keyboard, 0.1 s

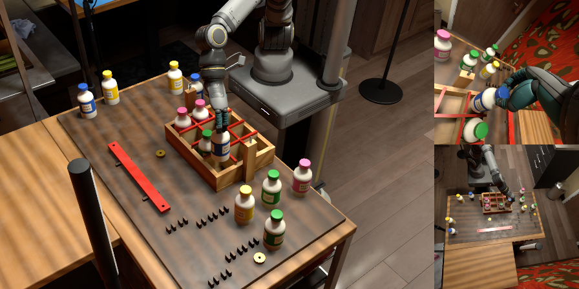R 11 762 891, 0 100 0, 10 0 -100, 21, tips 13 22 104, 20 56 105, 6 55 105. Base. Camera 977, 0 68 73, 100 0 0

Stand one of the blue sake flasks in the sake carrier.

> f2 x15
